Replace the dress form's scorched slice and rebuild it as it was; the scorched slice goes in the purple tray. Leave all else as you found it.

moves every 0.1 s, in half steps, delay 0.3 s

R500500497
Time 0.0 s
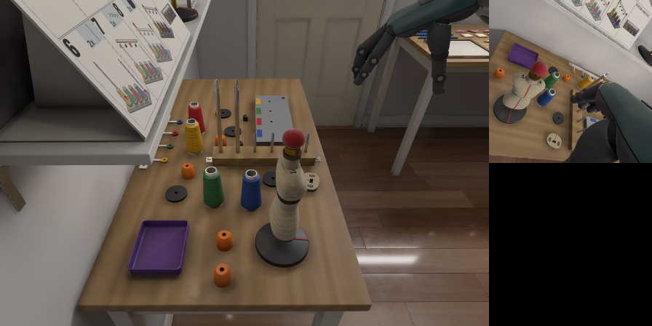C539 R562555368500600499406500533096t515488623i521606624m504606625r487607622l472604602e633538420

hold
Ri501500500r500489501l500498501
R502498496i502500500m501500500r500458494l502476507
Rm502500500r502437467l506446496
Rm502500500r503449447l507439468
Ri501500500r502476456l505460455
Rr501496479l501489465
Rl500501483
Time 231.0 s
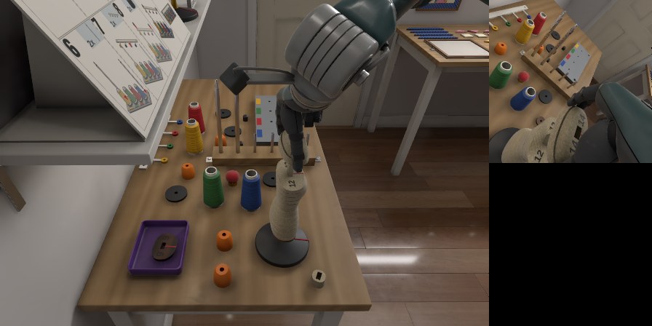C539 R521579359507600501492499600086t515497625i524596626m506599626r490542557l478541552e581513385

hold
hold
hold
R503496498
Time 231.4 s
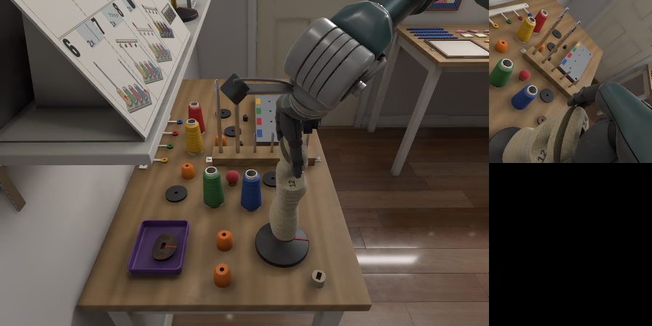C539 R521582359507600501492499600086t515497625i524596626m506599626r490542557l478541552e581514385

R503492498
R503490498
R500490497
R500492497
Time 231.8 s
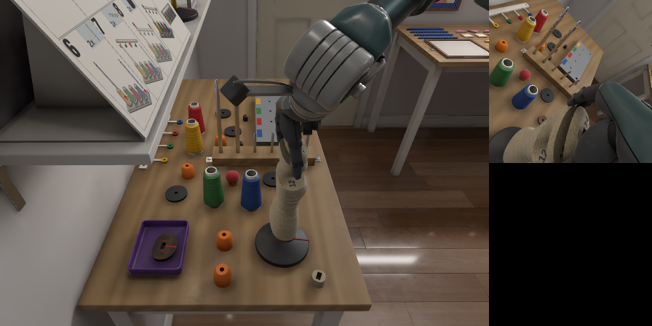C539 R521582359507600501492499600086t515497625i524596626m506599626r490542557l478541552e581514385

R500492497
hold
hold
hold
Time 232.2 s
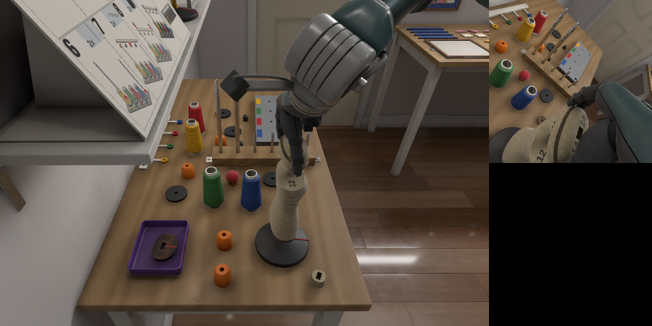C539 R521581359507600501492500600086t515497625i524596626m506599626r490542557l478541552e581514385

R500498497
R499498496
hold
R499500496
R500502497
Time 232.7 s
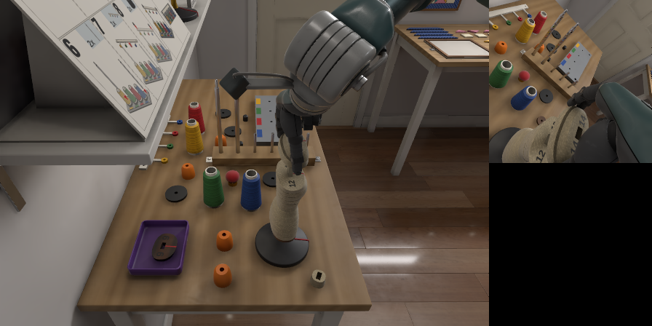C539 R521580359507600501492500600086t515497625i524596626m506599626r490542557l478541552e581514385

R502504499
R502502499
hold
hold
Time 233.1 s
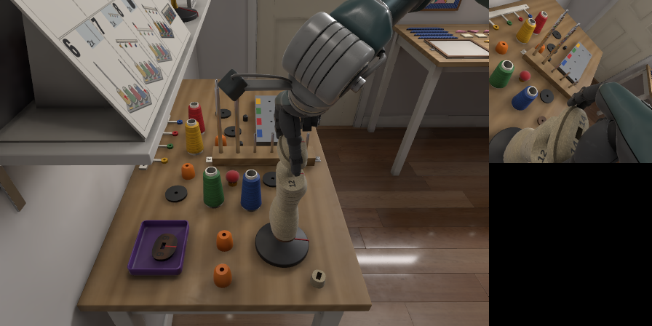C539 R520581359507600501492499600086t515497625i524596626m506599626r490542557l478541552e580514385

R503498498
R505498497
hold
R505498497
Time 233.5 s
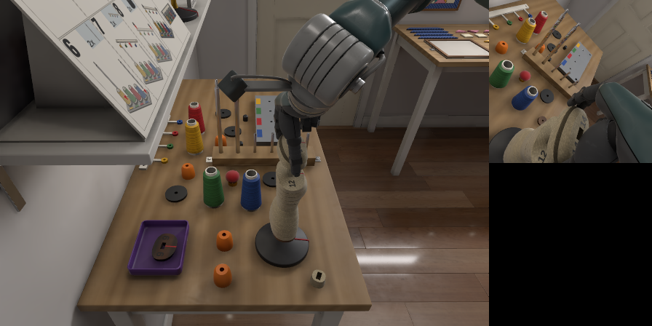C539 R520581359507600501492500600086t515497625i524596626m506599626r490542557l478541552e580514385

hold
R503496498
Rt501507501
R503494498
